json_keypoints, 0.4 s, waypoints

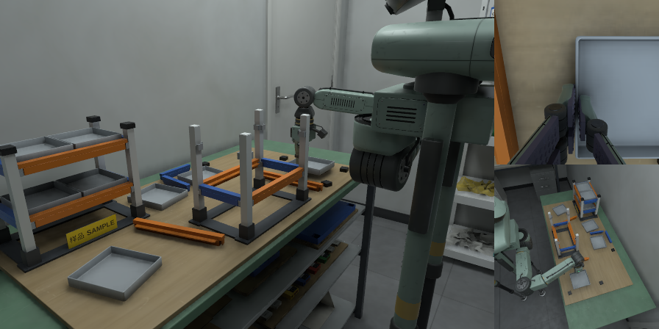R 577 -286 55, 0 0 -100, -1 -100 0, 2. Base. Camera 1 809 461, 57 -76 -31, -80 -60 -1
{"arm": {"points": [576.7, -286.0, 174.6, 577.0, -274.6, 54.7, 576.8, -297.1, 54.6]}, "base": [0.0, 0.0, 0.000]}

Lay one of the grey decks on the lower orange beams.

{"arm": {"points": [698.4, -197.7, 225.1, 698.5, -187.3, 105.1, 698.3, -207.7, 105.1]}, "base": [-0.1, 0.2, 0.000]}
